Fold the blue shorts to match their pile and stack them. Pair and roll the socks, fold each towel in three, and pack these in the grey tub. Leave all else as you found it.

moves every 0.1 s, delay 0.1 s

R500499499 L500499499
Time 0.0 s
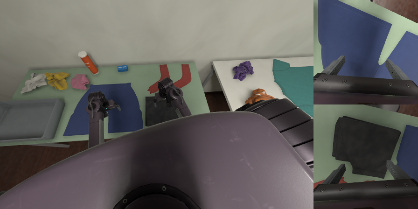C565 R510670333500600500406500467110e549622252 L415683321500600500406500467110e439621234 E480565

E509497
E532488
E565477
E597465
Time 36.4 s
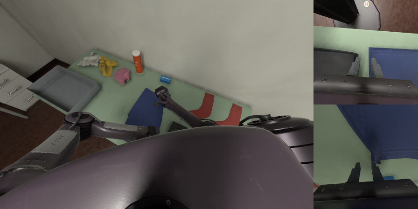C562 R515688366519591537411499546028e557619275 L494689262500600500412499547028e425596278 E485562

hold
R499499499500500500500
R500498499 L499499499
R500494499e500494501 L500495499e499492503
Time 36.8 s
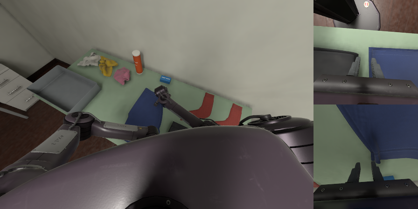C562 R515688366519591536411500546028e557619276 L494689261499600500412499547028e425596278 E485562

R500486499e499486502 L500487499e499483503
R500479499e498480501 L500479499e499478501
R500476499e499478501 L500476499e498477500
R499477499e498478501 L499478499e498478500
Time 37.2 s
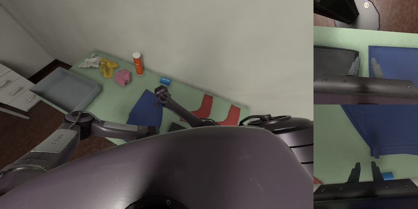C562 R515687366519591536411500546028e557619276 L494688261500600500412499547028e425596278 E485562

R500483499e497481501 L499484499e499481500
R500491499e498489501 L500492499e499489500
Le499497501
hold
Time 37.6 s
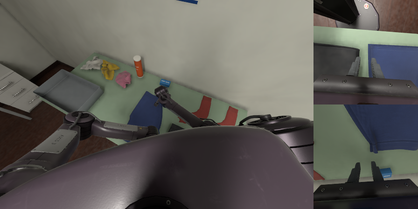C562 R515688366519591536411500546028e557619276 L494689262499600500412499547028e425596278 E485562

hold
hold
hold
B500503495
B499511486
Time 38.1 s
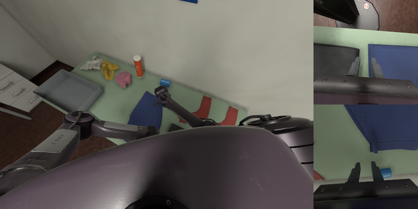C562 R515688366519591536411500546028e557619276 L494689261500600500412499547028e425596279 E485562

B499520474
B498529463
B498537453
B498544444
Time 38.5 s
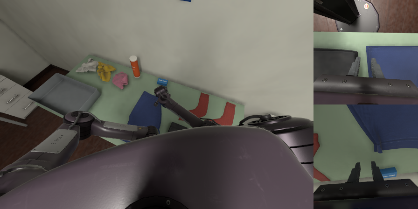C562 R514688366519591536411500546028e555619274 L493689261499600500412499547028e423596279 E485562

B499549437
B499553431
B499556426
B499558423
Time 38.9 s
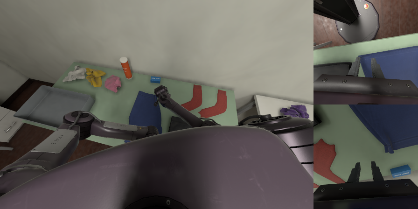C562 R515687367519591536411500546028e555619274 L494689262499600500412499547028e424596280 E485562

B499559423
B499558425
B499556428
B499552432
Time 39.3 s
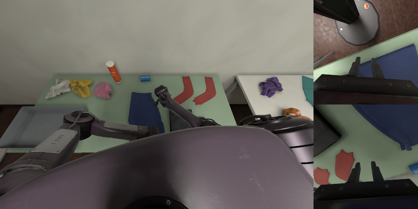C562 R515687367519591536411500546028e556619274 L494689262500600500412499547028e424596280 E485562

B499547438
R501500500 L501500500500500500500 B499541446
B499534456
L501499499 B498526465
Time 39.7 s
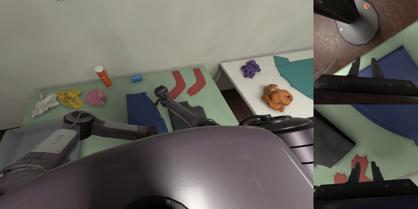C562 R516688367519591536411500546028e557619275 L494689262500600500412500547028e425596280 E485562

B498517476
B499509488
hold
L502500500
